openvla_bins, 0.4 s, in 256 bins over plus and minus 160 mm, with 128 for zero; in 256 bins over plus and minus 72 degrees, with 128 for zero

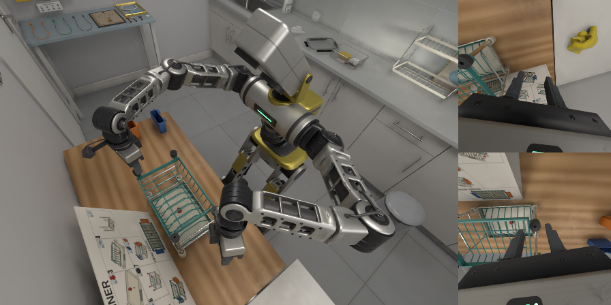R -314 45 697, -7 60 79, -74 -57 36, 42. L -14 257 550, -13 76 63, 20 64 -74, 42. Base. Camera 852, 7 -60 -79

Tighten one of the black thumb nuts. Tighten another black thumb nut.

128 128 128 128 128 128 98 102 119 130 142 82 86 96 128 128 128
